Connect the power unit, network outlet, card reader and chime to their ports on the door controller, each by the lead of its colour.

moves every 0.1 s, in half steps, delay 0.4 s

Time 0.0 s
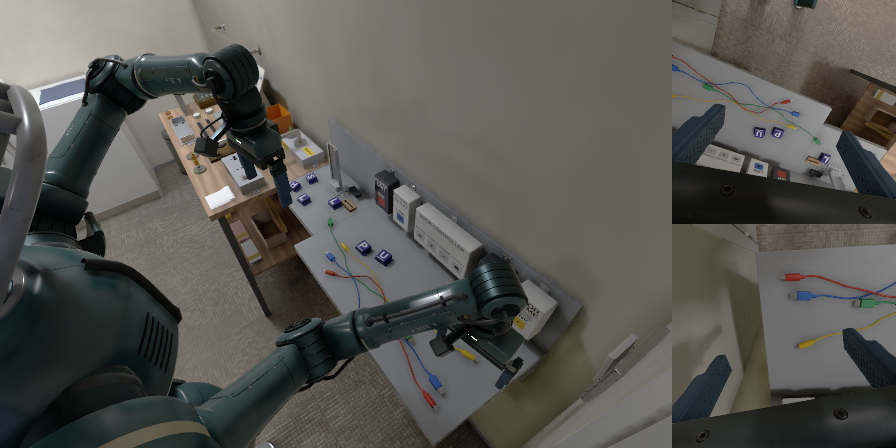C545 R543656314500600501434499575110e473631309 L457599372500600499434500575110e390556406

hold
B501501499
B502504495
B504509490
B506514484
B508519479
B509522475
B511526471
B513529468
B515532464
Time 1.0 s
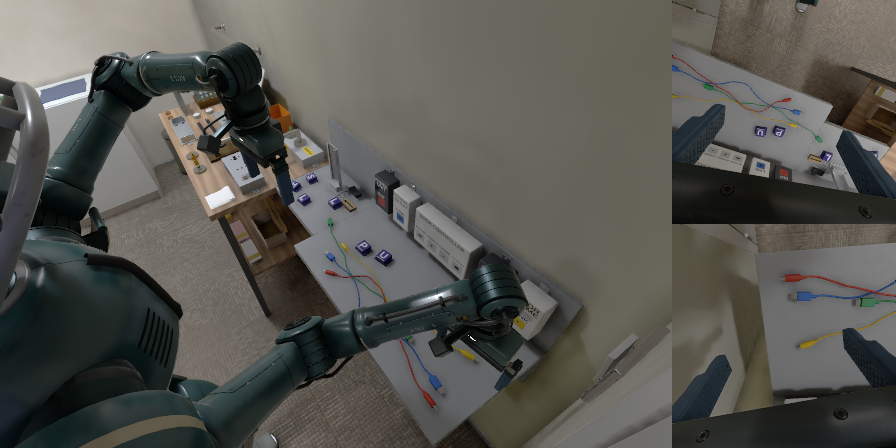C545 R542656313500600501436499577110e472631311 L458598374500600499436500577110e394556412

B516534461
B516535460
B517537458
B517538457
B517538457
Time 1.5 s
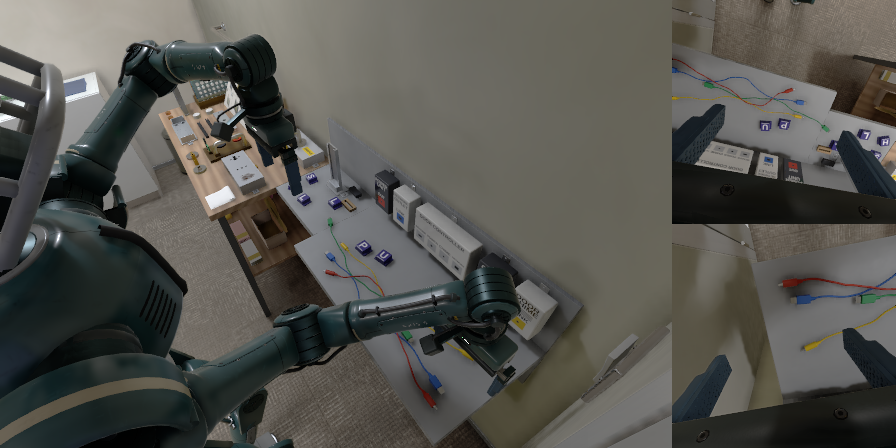C545 R540656312500600501445499583110e471631317 L463598381500600500445500583110e402556425

B517537458
B517535459
B516534460
B515533463
B513530466
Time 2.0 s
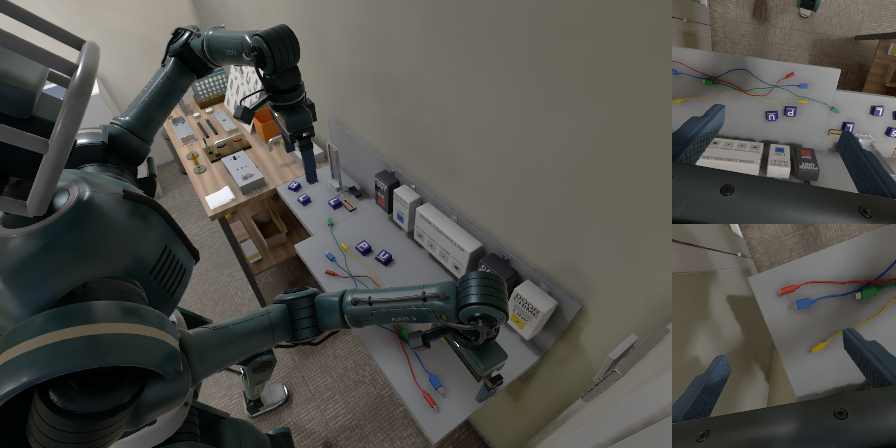C545 R536656310500600501458499591110e469631326 L471599391499600499458500591110e418556443

B512527469
B511524473
B509520478
B507515483
B505511487
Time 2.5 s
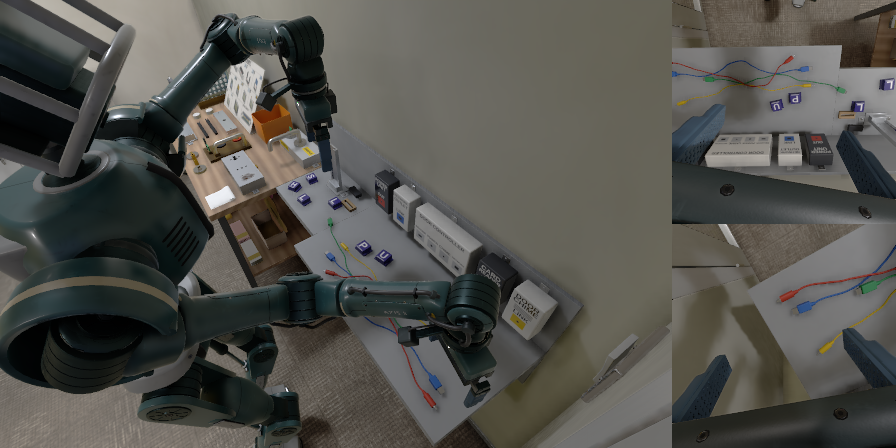C545 R533656309501600501473499596110e469631335 L481599399499600499473500596110e437556460

B502507492
hold
hold
hold
hold
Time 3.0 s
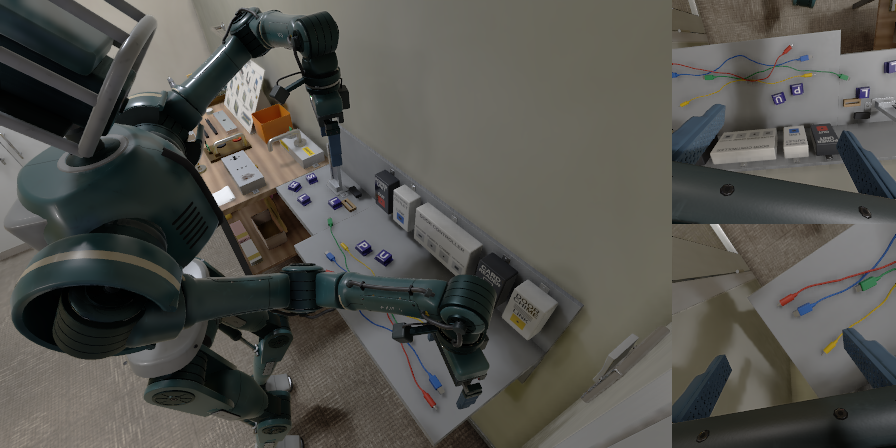C545 R532656309501600501479499598110e469631339 L486599402499600500479500598110e445556465

hold
hold
hold
hold
R502498499
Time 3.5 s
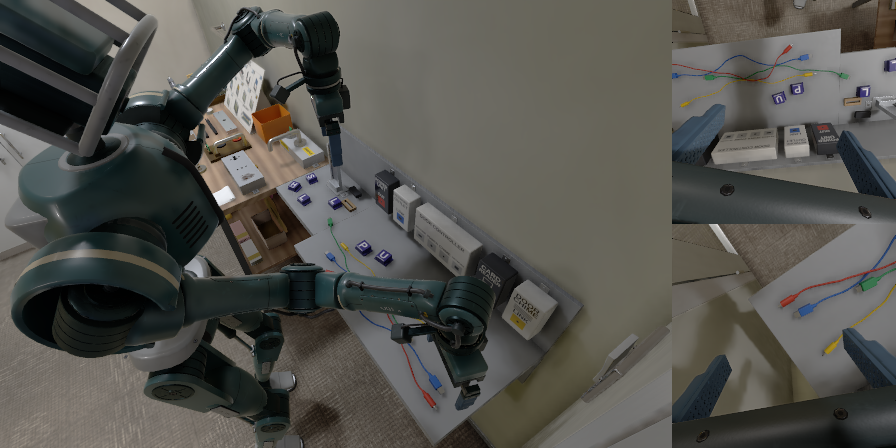C545 R531656309501600501480499598110e469631339 L486599402499600500480500598110e445556465

R509492499500502496500
R520480498497502490500e505500493
R531468498496504486500e508500486
R542456497496506481500e514498480
R552442498497506474500e518494478
R558430501496506470500e519494473
R563418505496508465500e520492467
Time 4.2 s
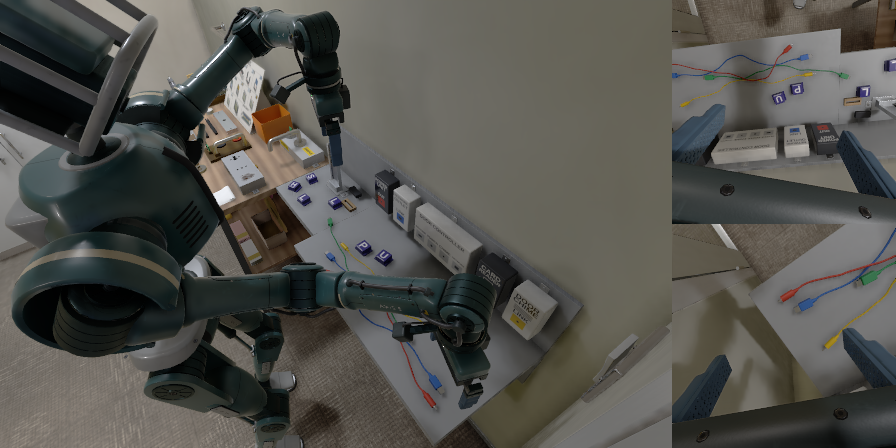C545 R534653309505600499481502598110e470631338 L486599402499600500480500598110e445556465

R562410511497506463500e523492464
R559402519499504462500e524490461
R558396529500504461500e527486454
R553398539500502461500e525484451
R544404548501498462500e525484447
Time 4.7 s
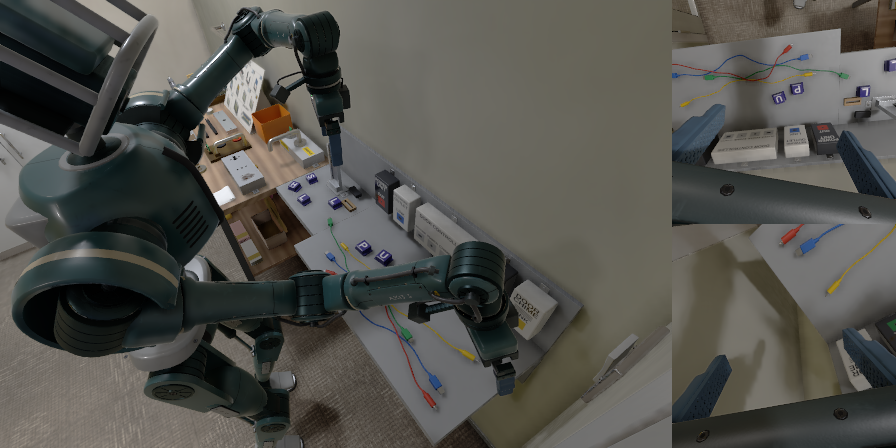C545 R547638309527596495488508599110e474629332 L486598402499600500480500598110e445556465

R535412556503494466500e525480444
R525426564505492472500e523478440
R517444569506492478500e521474440
R507466568506492483500e519474436
R499486563506490490500e515472434
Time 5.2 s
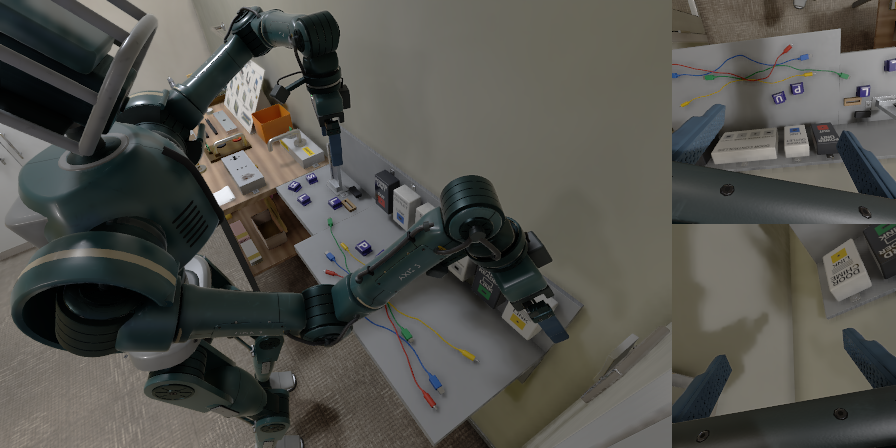C545 R561611317558581493494513599110e481625320 L486598402499600500480500598110e445556465

R494506554505492497500e512468433
R490526543505494504500e509464432
R486544527506498510500e507464431
R482558508505502516500e502464432
R480568493505506520500e499462434
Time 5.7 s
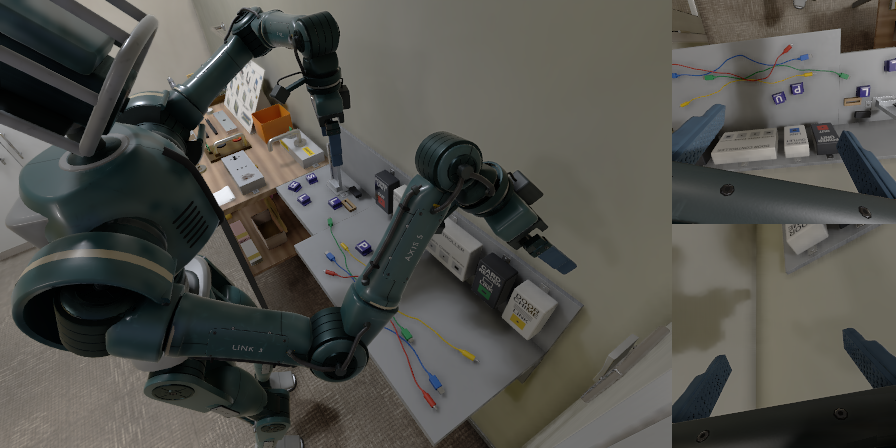C545 R565599335572569501489511599110e487619304 L486599402499600500480500598110e445556465

R480572477506510522500e495460436
R476574463505516525500e491466441
R473574453506520527500e489468444
R472572447506522527500e487470450
R470568444505524525500e485474453
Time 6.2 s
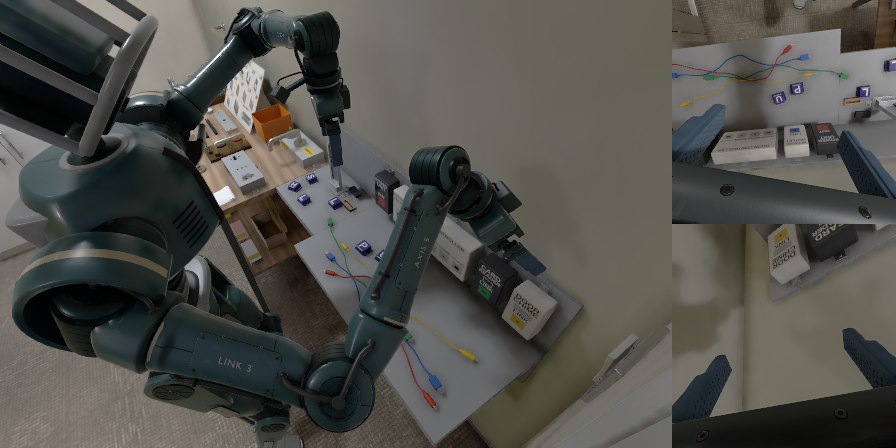C545 R561611340565576503489506599110e488609286 L486599402499600500480500598110e445556465

R471562445504524523500e487476461
R470554448503524521500e487478466
R472546452504522519500e487482470
R475536461504518514500e489486476
R482528469503514512500e490494483
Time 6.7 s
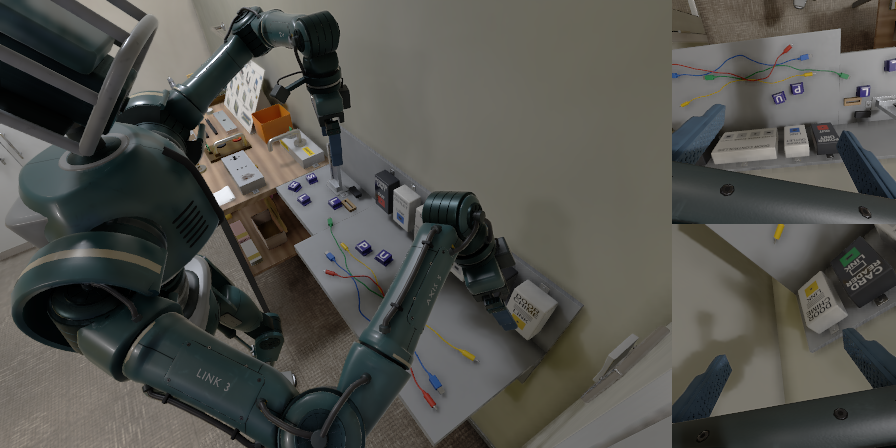C545 R553632326544590496509500600110e484599269 L486598402499600500480500598110e445556465

R487518477502512508500e493494488
R493510488
R497502495501502502500
hold
R500500500
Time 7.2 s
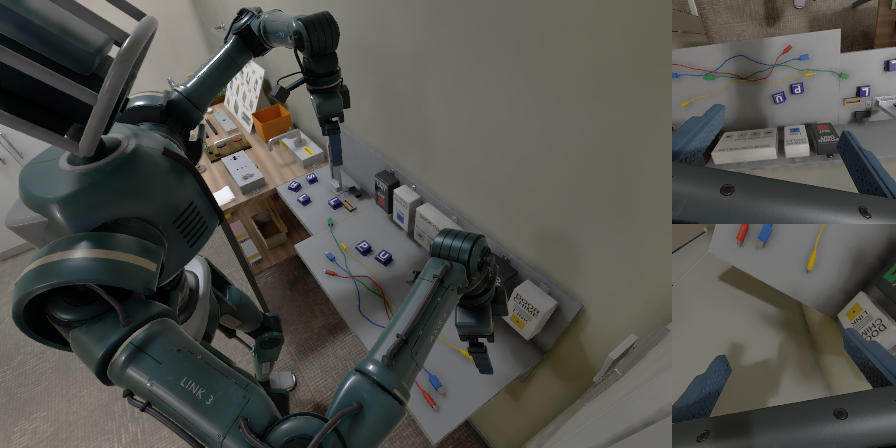C545 R547642316531595492525500597110e481597264 L486598402499600500480500598110e445556465

hold
R498502501500500500460 L500502500500498500460
R494512501499504498460 L500508500499492498460
R488524503499512498460 L499518498501486497460
R474542508501520506460 L499532498501474495460
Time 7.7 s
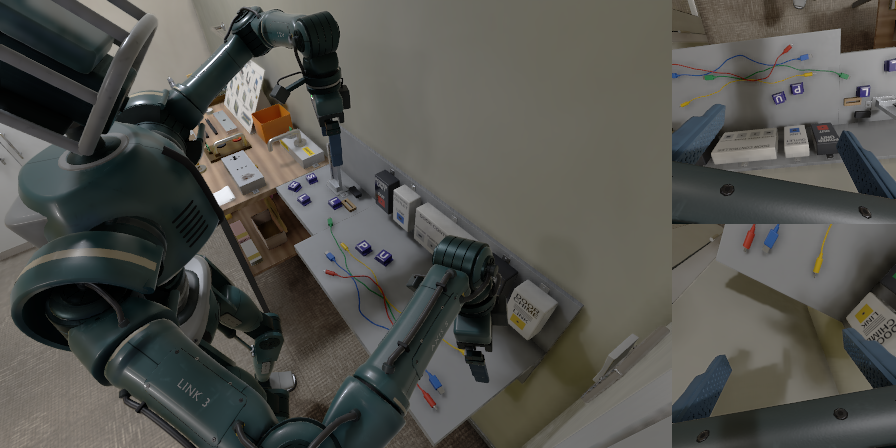C545 R546643314528596492528500596110e481596263 L486599402499600500480500598110e445556465

R460554514505526513460 L501544497501466495460
R451560519508530518460 L501548497502462496460
R447562524508532518460 L501548495501460497460
R447562524504534507460 L500548493500460500463
R448562521497534495500e496526505 L500550493498460504500
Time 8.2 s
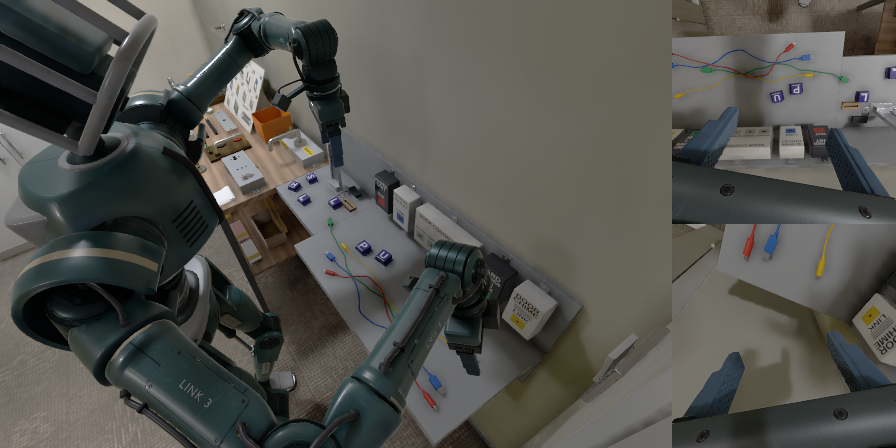C545 R542650316525596490538500592073e480600263 L486604402502600500466500594077e445558466

R455560514489530485500e499524510 L500548493496462505500
R466560508482528480500 L500548493495460503500e504510500
R477568500480528481500 L500548493497460502500
R488576491480528481500 L500548493497460502500
R497580483481526483500 L500548493498462501500
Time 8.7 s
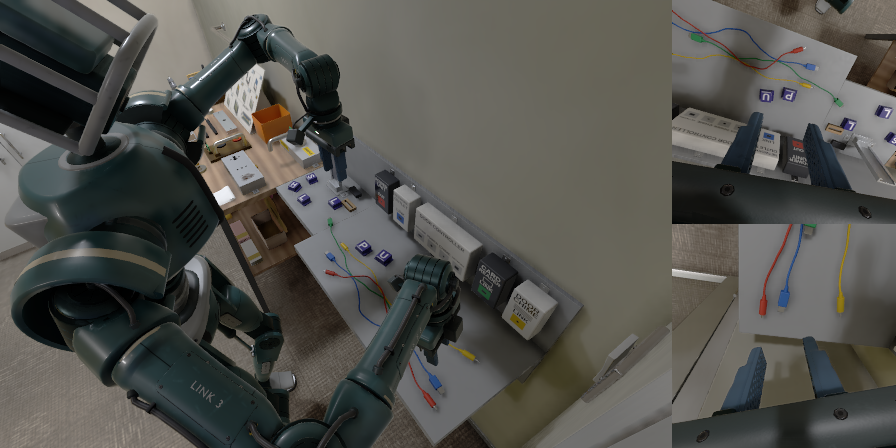C545 R530665321515598488562500579033e480606265 L486615400502600502437500578037e447561465

R501578481483524487500 L500548493498462501500
R502560483486518492500 L503548494500460500500
R503538489490512494500e501516522 L503548494502460499500
R501518495e503502510 L501548495503460498500
L501546495503462498500
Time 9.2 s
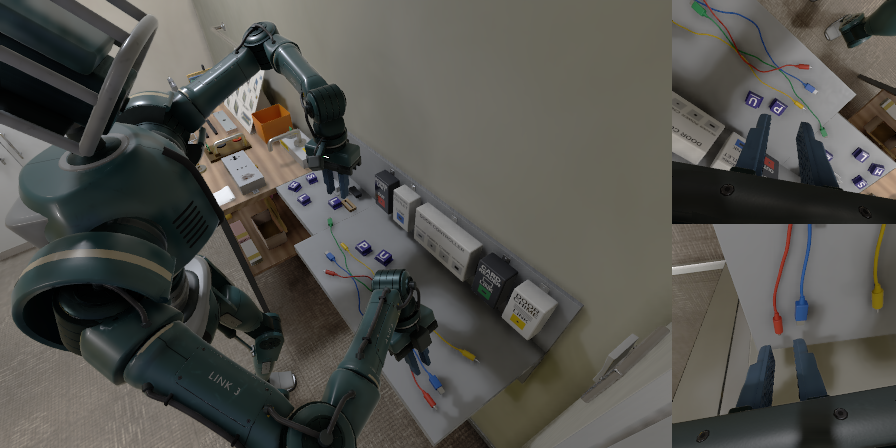C545 R524686319526590464581500558020e480619274 L486630398500600499412500547027e450565464

L501548495506462499500
L502548496509460499500
L501546497512462500500e522508471
L501546497512462500500e523510468
L501544497512462500500e521512469
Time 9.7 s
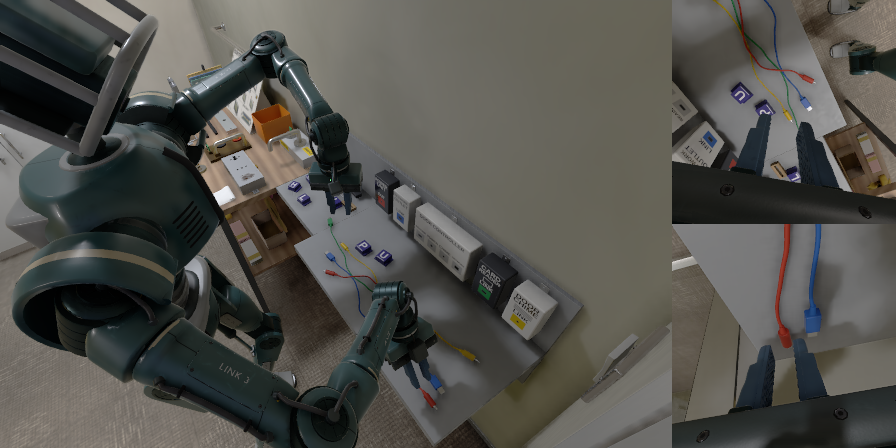C545 R525693317526586457585500552020e480621277 L487641397500600501401500515027e453569462

L501544497513462502500
L499544498514464504500
L498546497515464505500
L496548498513462506500
L495546499513464506500
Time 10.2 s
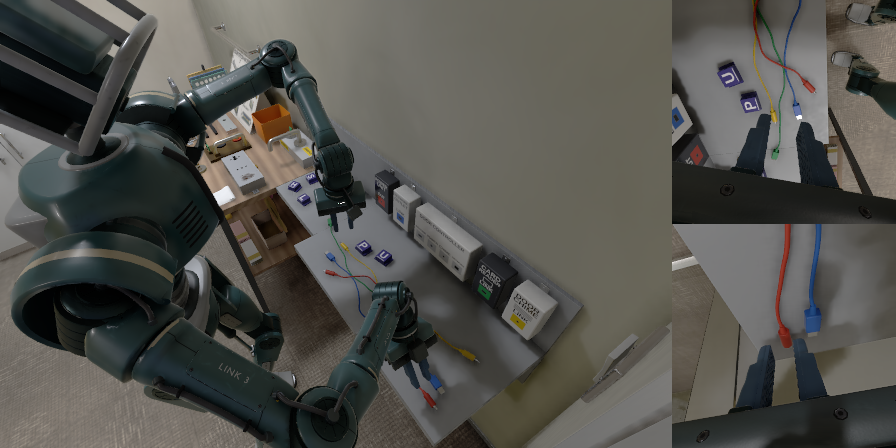C545 R525693317526586457585500552020e480620277 L487654396498599511402500480027e459572455

L493548500514464508500
L491550501512464509500
L489554502510464510500
L488556503510464510500
L485556502511464512500
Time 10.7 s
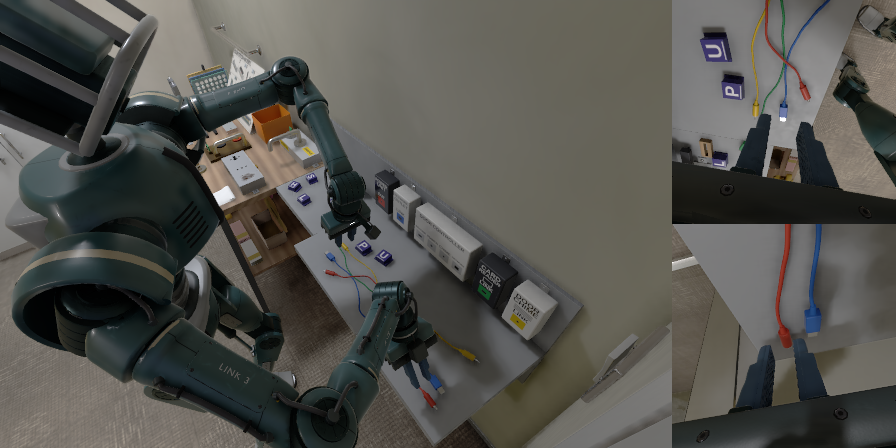C545 R525693317526586457585500552020e480620277 L486666395487597521415500448027e464579445

L485558502511464512500
L483558503510464513500
L483556503507466512500
L485544502506474510500
L489530502504484507500
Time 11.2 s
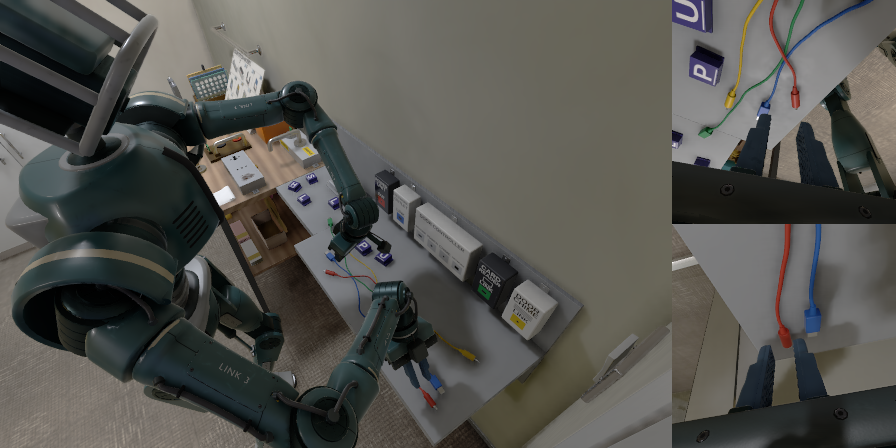C545 R525693317526586457585500552020e480620277 L483681396470592524437500422027e467591438

L496516500502492503500
hold
hold
hold
R506510490 L490508503
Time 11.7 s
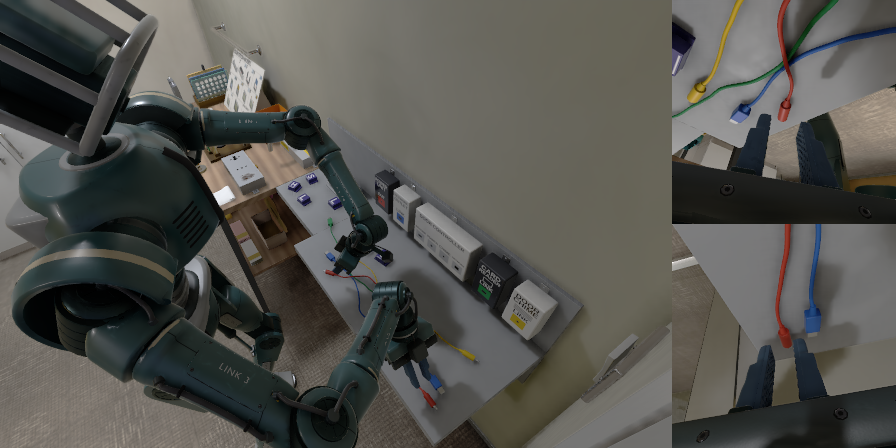C545 R525693317526586457585500552020e480620277 L479694396454587520460500408027e466604434

R511520480500502500500 L481520507499498498500
R514530473 L472530512
R516534472502502499500 L472534512
R512534477 L477532509498500501500
R508526486 L487526505
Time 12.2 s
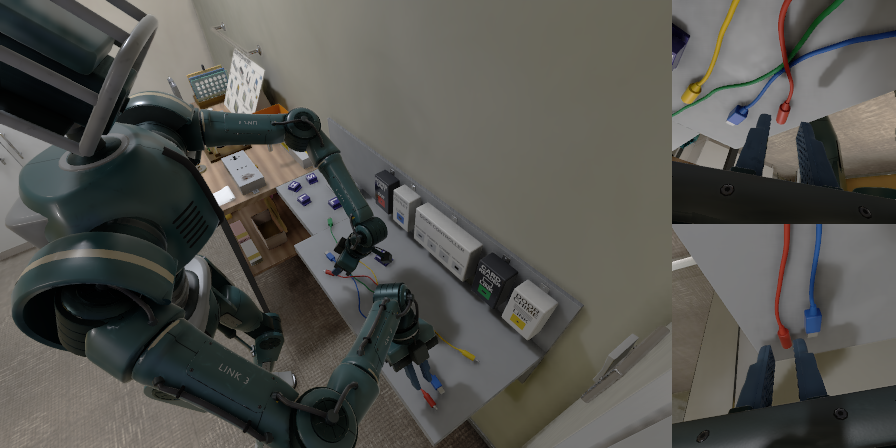C545 R526695315526586457586501552020e480621277 L477696397454587520461500408027e466605436

R504514495 L495514503
hold
L502500499
R498500501500500500480 L502500499500500500473
hold
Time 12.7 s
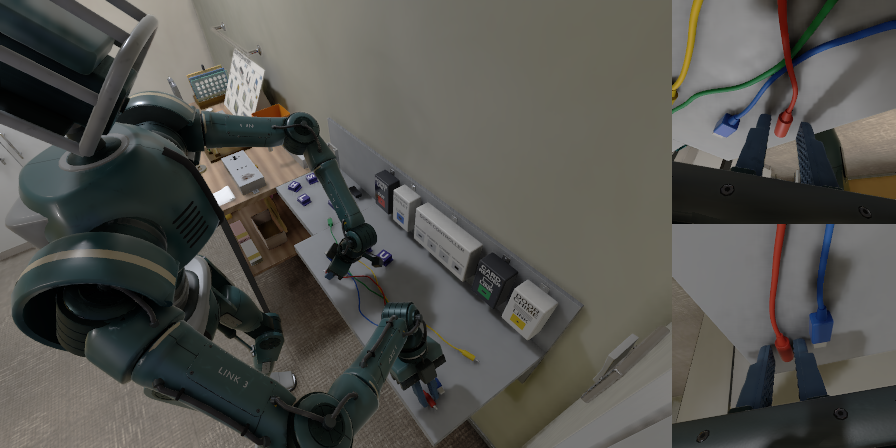C545 R529702311525587457586500551020e478623277 L473703399454587519461499408027e464608437

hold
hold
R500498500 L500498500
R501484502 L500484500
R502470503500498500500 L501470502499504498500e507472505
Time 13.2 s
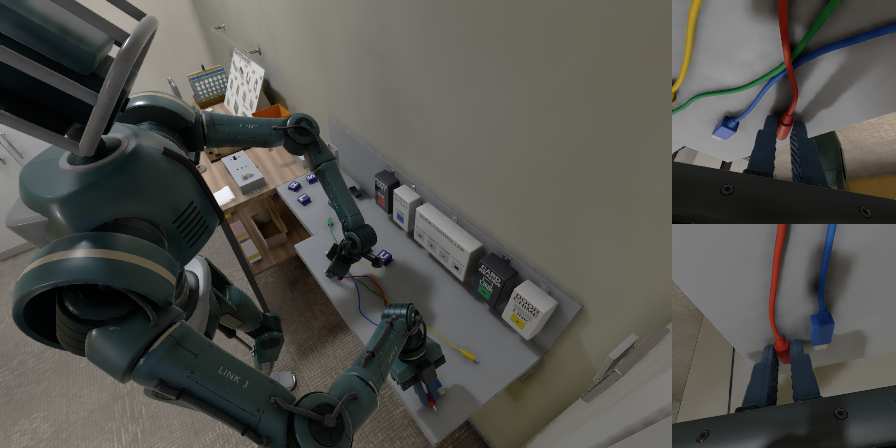C545 R529702311525587457586500551013e478623276 L473703399454587519461499408013e464608437

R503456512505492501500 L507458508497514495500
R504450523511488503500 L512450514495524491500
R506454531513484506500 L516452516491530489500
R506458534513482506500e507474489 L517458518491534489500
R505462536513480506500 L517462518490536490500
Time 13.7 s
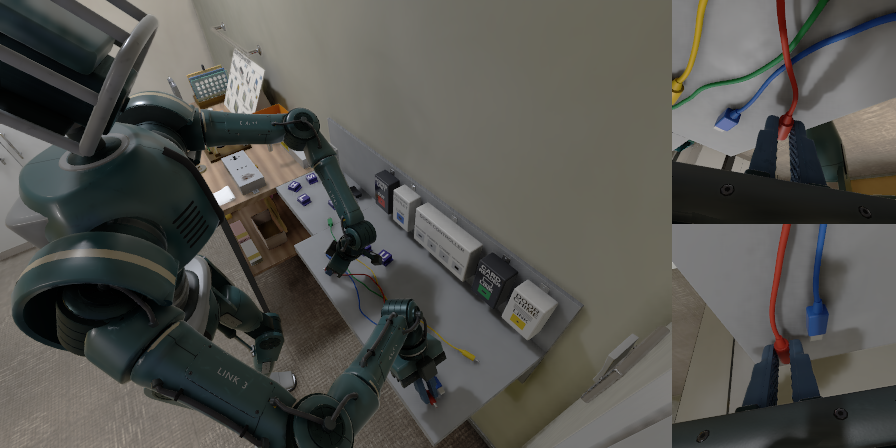C545 R529697312526587459585499553013e479621274 L473698399457588520457499410013e465603439

R505464536513480506500 L517464518490536490500
R504466539513478506500 L516466521491536492500
R504468544512476505500 L515470522492536493500
R501472550509472504500 L516472523491538496500
R499476554508472502500 L517476525495538499500
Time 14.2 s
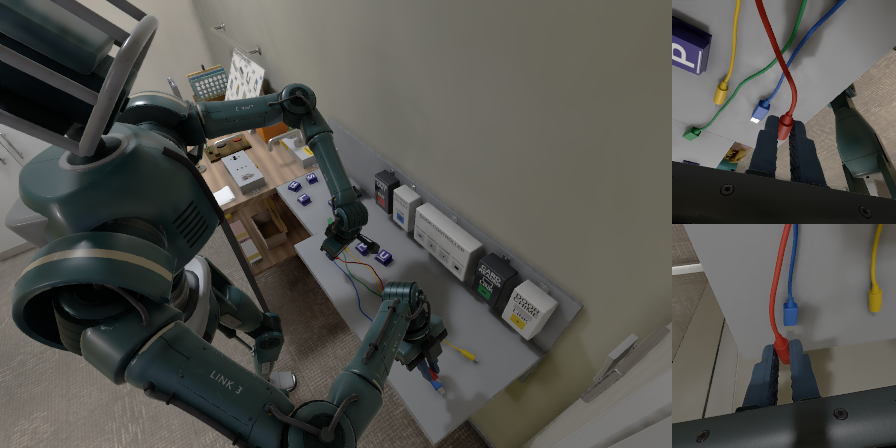C545 R530686321527593474575497566012e480615271 L478686404473593523431498427013e464591446

R498478557507470500500 L515478526496538500500
R497482559506468499500 L512482528498540501500
R497484562506466499500e512492521 L514484531498540501500
R495486563505466497500e513492523 L514488531501538502500
R494488566505466497500e511496524 L514488531501538502500
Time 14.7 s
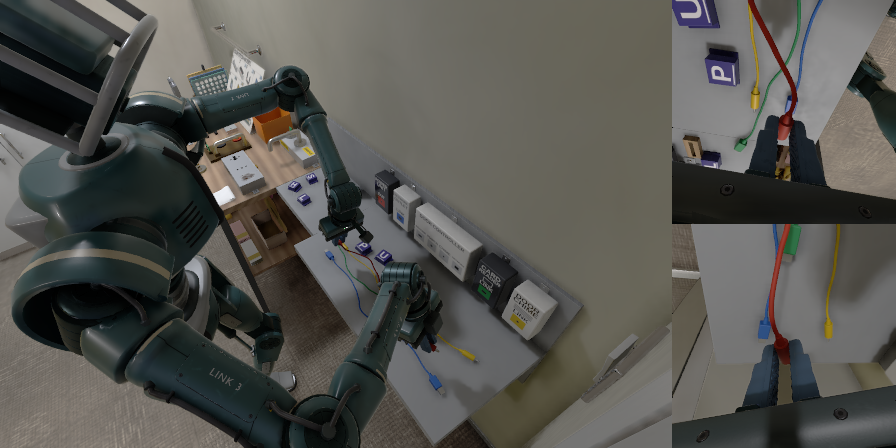C545 R530678334529595489556493583012e482613273 L482679410484596524411496455013e461585453

R494490566505466497500e511500526 L513488530502538503500
R494488566505466497500e511498526 L514488531503538501500
R493486564505466497500e511498526 L514488531503538501500e486502527
R494488566507466496500e509498527 L514488531503540501500e482504529
R495490563507468496500 L514490531504538502500
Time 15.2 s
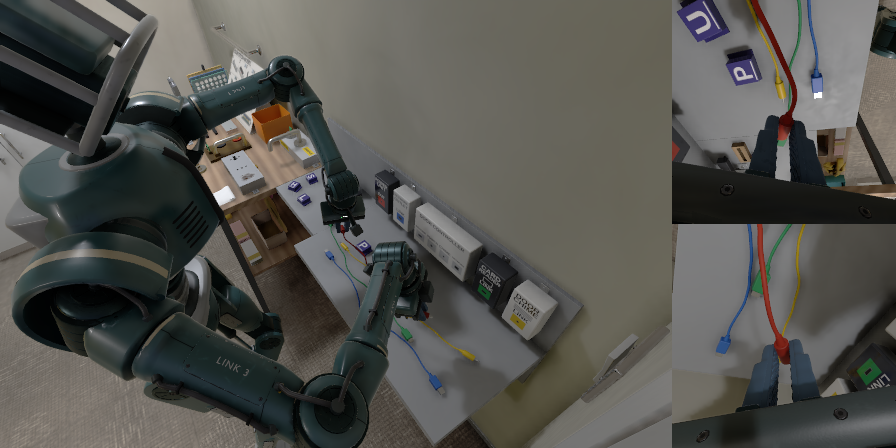C545 R529675349532595502530488594012e484612278 L485676418492596528401495487013e459581456

R495490563505468497500 L516492532505538501500
R499492563504470495500 L518494531504540500500e484502521
R503494561506472494500 L520494530506538499500e479510528
R504496558508472493500 L521496529506538499500e484506521
R506498554507474492500 L524500530508538498500e487500514
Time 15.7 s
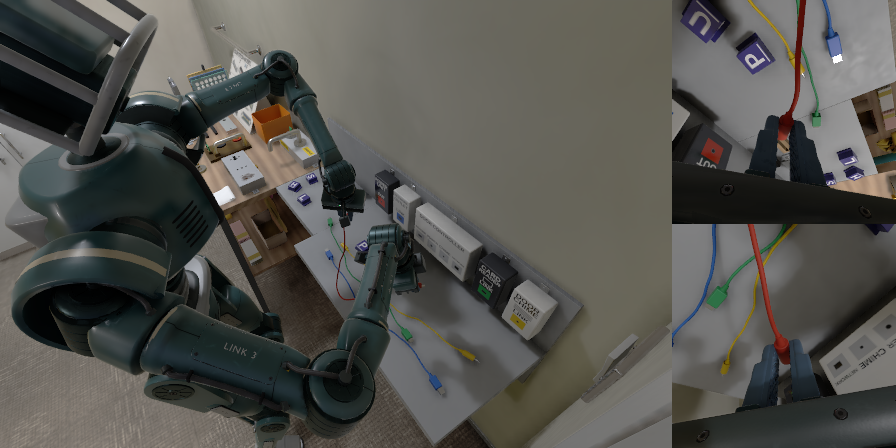C545 R527672366532593516500483598012e487612285 L489673426501595532403494522013e455580462

R511502551507478492500 L527502531510538497500e485512518
R514504552508480491500 L529504530510536494500e485516518
R517504553507480489500 L530504529511536491500e485514518
R517508550507480489500 L530508529511538491500e481522520
R518514547508482491500 L532516528509536492500
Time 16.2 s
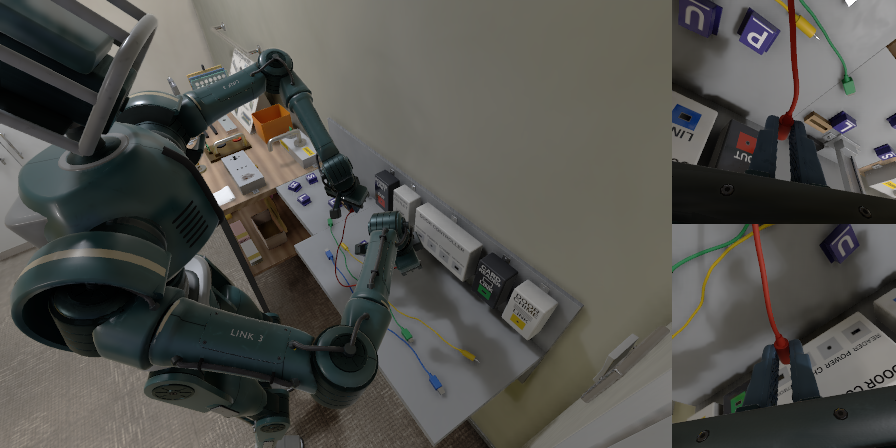C545 R528671382531590529473479594012e488612294 L495672434515592535417492555013e451580467

R520534542508484493500 L531532526508532493500
R522546534506486494500 L531546521506528494500
R516548521503492498500 L521548513503518498500e495544503
R510538510502496499500 L514536508502510499500e493540504
R506520503 L505520504
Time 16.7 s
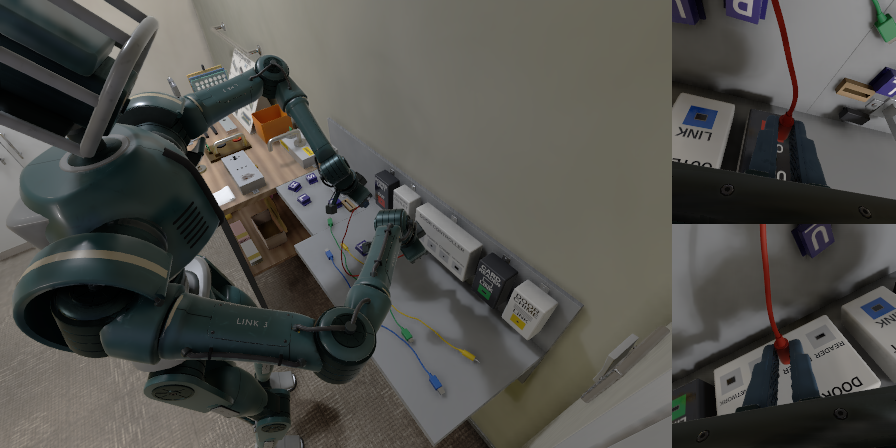C545 R533674396533585541455475586012e488615302 L503675442533587536439491578013e447585472

hold
hold
hold
R504498500498498504500 L503498505
R509498499495496507500 L509498511
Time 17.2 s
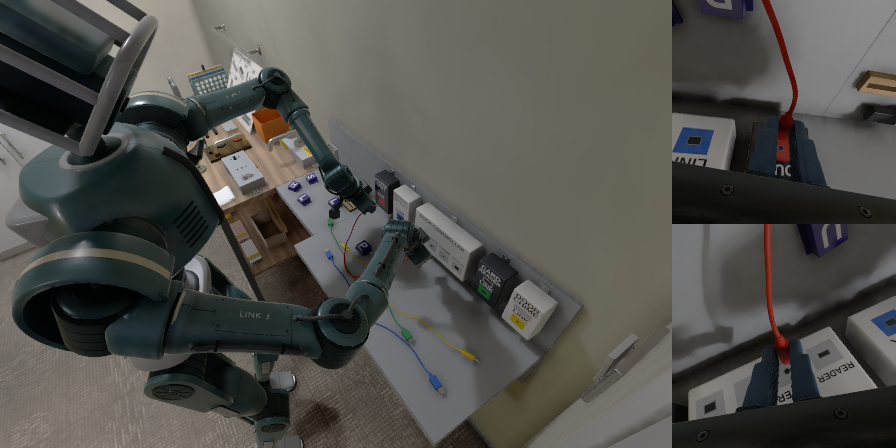C545 R536683400532583545450474583012e486619310 L507684445538586534448490585013e446593473

R514496501494494510500 L514498517498500501500
R515496503494494510500 L515496519
R515498505 L515496514
R514498508 L516500512
R516500507 L517500513502498499500
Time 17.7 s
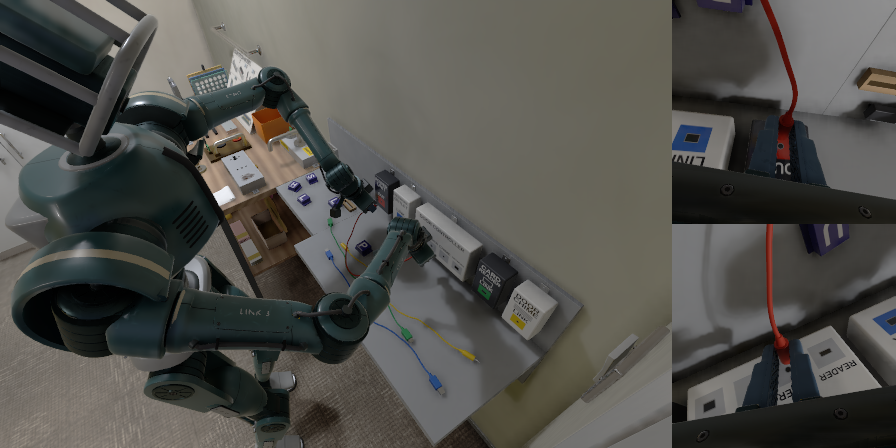C545 R537683400528586544449474582012e486619311 L508684446538586533448490585013e446592473

R517500509 L518500515
R519500510501500497500 L521500520502498496500
R519498510 L519500521
R515498505502502496500 L516500521
R512498505 L516500521505498497500
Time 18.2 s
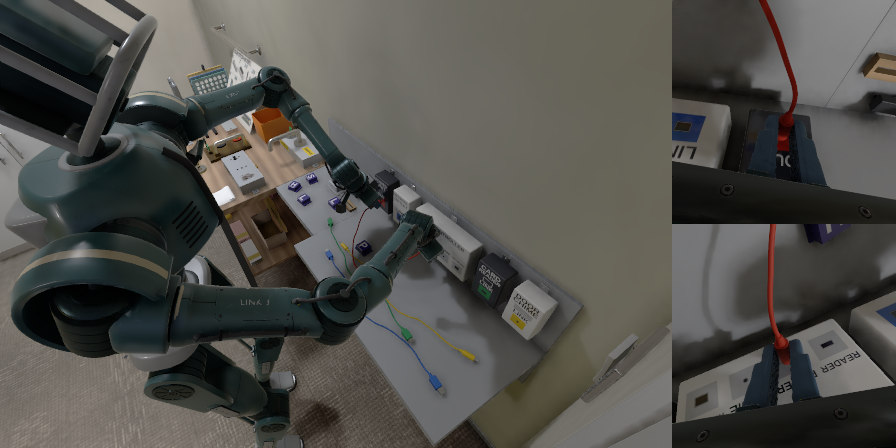C545 R541682401523588543448474582012e486617319 L513684450538587533448490585013e446592473

hold
hold
R505498501501500497500 L508500509501500497500
R500500500500500500514 L501500502499500498514
L500500500500500500500
